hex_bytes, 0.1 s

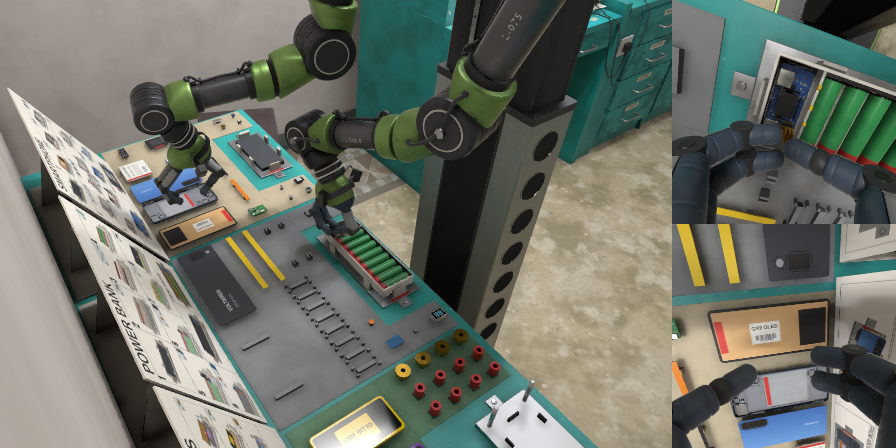R -302 778 945, -12 99 -8, -82 -14 -56, 42, tips 0 -30 130, 12 29 131, -12 29 131. L 9 831 896, 0 100 0, 73 0 -68, 0, tips 0 9 129, 12 -10 131, -12 -7 130. Base. Camera 1670, 1 67 74, 100 -2 0

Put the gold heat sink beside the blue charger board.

800800800800800800A9B8008008008008008008008008008047FF801800800800FF08008008008007F3800800800800800800800
